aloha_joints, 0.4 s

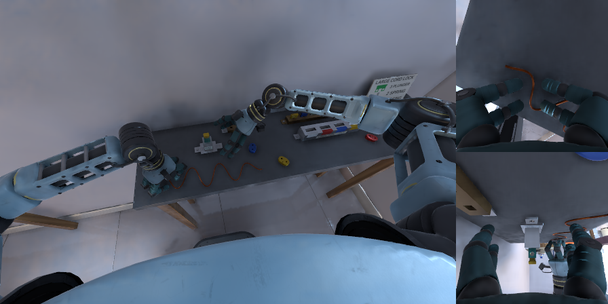R joints 76 51 -92 101 -64 48 33, 463 -56 896, -2 71 -70, -100 -3 0, 112, tips 18 -66 131, 19 66 131, -19 66 131, -19 -66 131. L joints 58 51 -75 127 -112 93 22, 353 145 850, -1 0 -100, 62 -78 0, 23, tips 19 20 109, 19 -20 109, -19 -20 109, -19 20 109. Torso joints 673. Base. Head -10 58. Camera 122 -12 1358, 52 -9 -85, -17 -98 0
[1.016, 0.882, -1.315, 2.219, -1.950, 1.627, 0.379, 0.21, 0.019, 0.020, 0.109, 0.019, -0.020, 0.109, -0.019, -0.020, 0.109, -0.019, 0.020, 0.109, 1.327, 0.883, -1.602, 1.771, -1.117, 0.841, 0.576, 1.00, 0.018, -0.066, 0.131, 0.019, 0.066, 0.131, -0.019, 0.066, 0.131, -0.019, -0.066, 0.131, 0.673, 0.000, 0.000, 0.000, -0.174, 1.012]

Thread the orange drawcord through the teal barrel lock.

[0.995, 0.881, -1.332, 2.202, -1.979, 1.603, 0.369, 0.21, 0.019, 0.020, 0.109, 0.019, -0.020, 0.109, -0.019, -0.020, 0.109, -0.019, 0.020, 0.109, 1.327, 0.882, -1.602, 1.769, -1.117, 0.842, 0.576, 1.00, 0.018, -0.066, 0.131, 0.019, 0.066, 0.131, -0.019, 0.066, 0.131, -0.019, -0.066, 0.131, 0.673, 0.000, 0.000, 0.000, -0.171, 1.011]
